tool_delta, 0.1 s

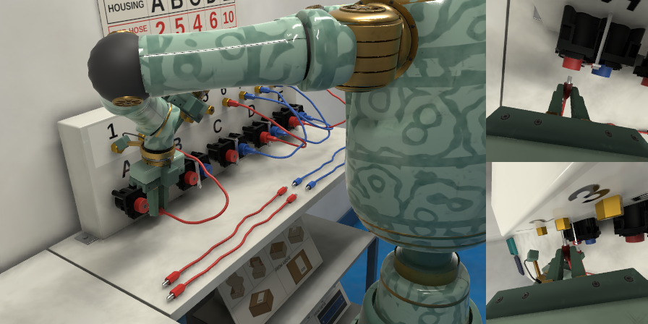R -206 346 970, -59 72 -37, 45 67 59, 13. L -212 470 872, -15 98 12, 60 -1 80, 15. Base. Camera 554, -3 40 92, 100 6 0

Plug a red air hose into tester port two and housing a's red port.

R504501499500498500487 L502499500500500500485 B500500500
